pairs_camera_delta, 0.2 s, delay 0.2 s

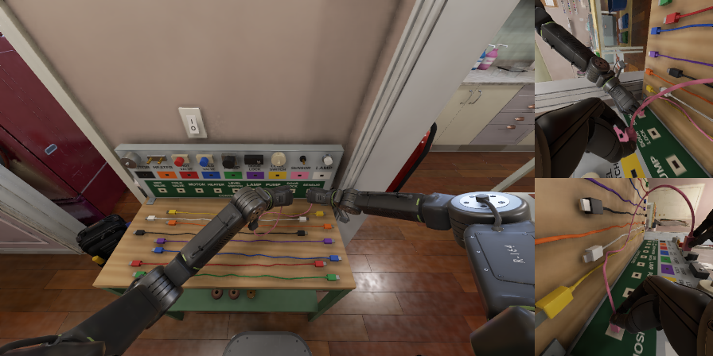R 189 78 770, 1 -7 100, -100 -1 1, 0, tips 17 30 105, 15 44 106, 6 37 55, -8 36 49, -18 35 44. L 50 64 636, 1 -9 100, -100 -1 1, 6, tips 13 -26 104, 13 -52 105, 6 -38 53, -9 -36 47, -18 -35 43. Base. Head 0 45. Camera 1463, 0 -71 -70

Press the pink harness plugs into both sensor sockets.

R: position x=-1 y=-1 z=+0 rotation rx=+0.5 ry=-0.1 rz=+0.2 thumb thumb_x=-3 thumb_y=+6 thumb_z=-4 index index_x=+1 index_y=-2 index_z=-4 middle middle_x=+0 middle_y=-1 middle_z=+3 ring ring_x=+0 ring_y=-1 ring_z=+2 little little_x=+0 little_y=-1 little_z=+2 | L: position x=+0 y=-1 z=+5 rotation rx=-0.3 ry=+0.0 rz=+0.0 grip=-6 thumb thumb_x=+1 thumb_y=-11 thumb_z=-3 index index_x=+2 index_y=+11 index_z=-4 middle middle_x=+0 middle_y=+0 middle_z=+0 ring ring_x=+0 ring_y=+0 ring_z=+0 little little_x=+0 little_y=+0 little_z=+0 | base forward=+0 left=+0 turn_left=+0.0 | head pan=+0.1 tilt=+0.1
